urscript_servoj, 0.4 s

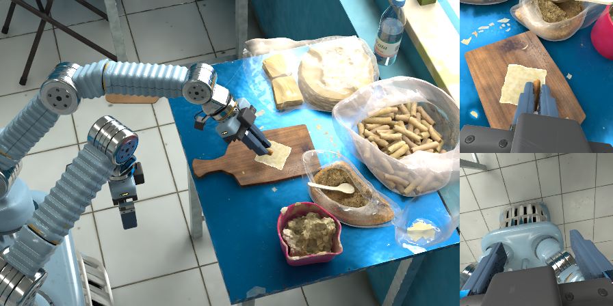R joints -16 5 24 74 -19 113 35, 356 -140 913, 0 0 -100, 0 -100 0, 94. L joints -22 38 3 55 -6 51 -19, 701 -15 813, 55 -45 -71, -63 -78 0, 11. Torso joints 211. Camera 322 -993 2286, 17 55 -82, 96 -28 1
servoj([-0.2777, 0.0956, 0.4274, 1.2914, -0.3306, 1.9766, 0.6095]) # right
rq_move(0) # right
servoj([-0.3828, 0.6718, 0.0454, 0.9668, -0.1106, 0.8880, -0.3401]) # left
rq_move(226) # left
set_torso([0.211])

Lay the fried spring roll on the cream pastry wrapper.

servoj([-0.3885, 0.7709, 0.0447, 0.8426, -0.1132, 0.9132, -0.3407]) # left
rq_move(229) # left
